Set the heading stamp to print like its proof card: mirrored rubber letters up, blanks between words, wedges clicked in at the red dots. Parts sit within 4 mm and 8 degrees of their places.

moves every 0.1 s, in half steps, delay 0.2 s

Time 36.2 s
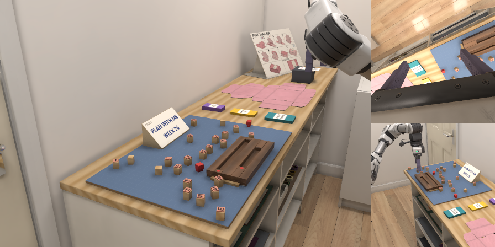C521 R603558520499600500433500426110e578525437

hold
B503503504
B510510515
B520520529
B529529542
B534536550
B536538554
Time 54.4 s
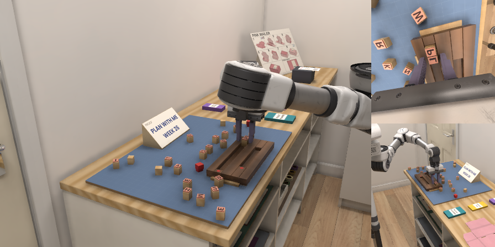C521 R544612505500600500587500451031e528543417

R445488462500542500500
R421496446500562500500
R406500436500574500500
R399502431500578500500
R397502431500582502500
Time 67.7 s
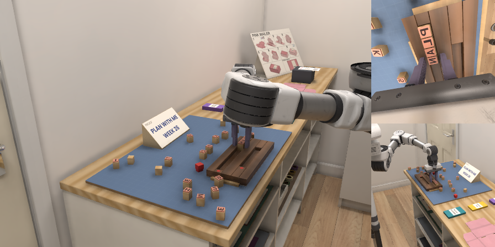C521 R540615497500600500587500451031e529549408

R497460508500498500500
R497468520500496500500
R495482546500492500500
R489494575500488500500
R486500597500484500500
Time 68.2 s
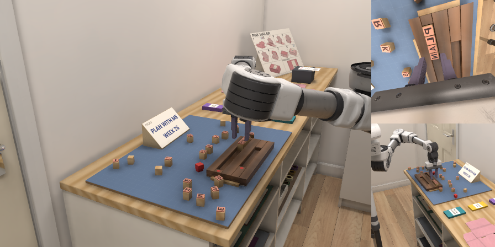C521 R539608499500600500588500453031e529545412

R486502609500482500500
R486500613500480500500
R486500615500480500500
R486502615500480502500
R486502615502480502500
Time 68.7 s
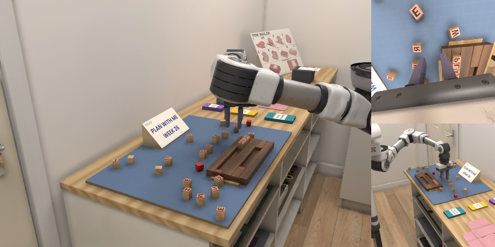C521 R536607526500600500595500467031e524545440

R485504607502482502500
R486510597502484500500
R489518575502488500500
R493518551502490502500
R494514527
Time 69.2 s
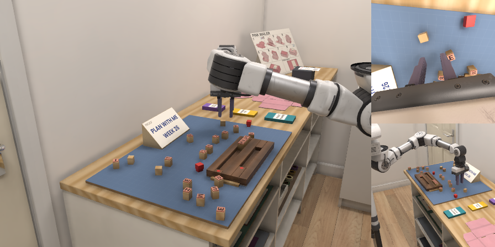C521 R533609553500600500599500483031e526547465

hold
R500502502500500500500
hold
hold
R500516500
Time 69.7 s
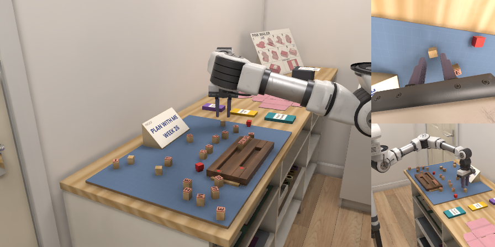C521 R532611558500600500599500486031e527548469

R498530500
R500534500
R500524500
R500512500
hold
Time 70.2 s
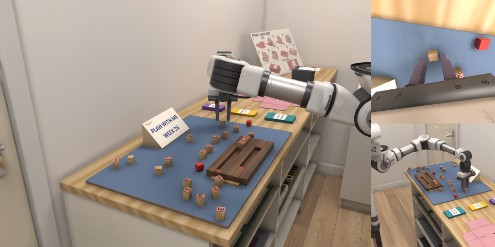C521 R532616558500600500599500486031e526551469

R500500500
hold
R500500500500498500469
hold
hold
hold
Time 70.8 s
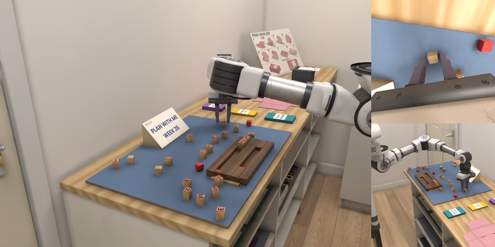C521 R531617558500600500599501487023e526552469

R500494500
R500474500
R500452498
R500448486500504500500
R503458468500506500500
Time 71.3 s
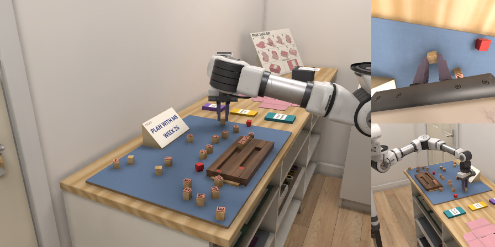C521 R532612558500600500599501487019e527549469

R505468434500510500500
R507478406500514498500
R508486386500518498500
R511496378498520500500
R512500376498520500500
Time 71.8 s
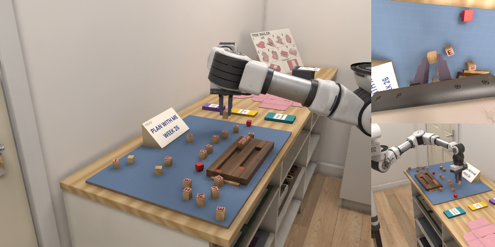C521 R533605540499600501597501477019e524544450

R512500376498520500500e505508380
R512500376498520498500e514510377
R511502378498520498500
R510504388498518500500
R508508402498516500500
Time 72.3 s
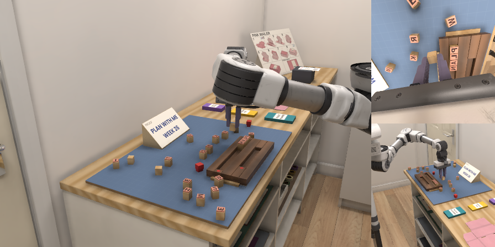C521 R536605508499600501591501460019e527544419

R506510430500510500500
R504510458500506498500
R503506482
R501504494
hold
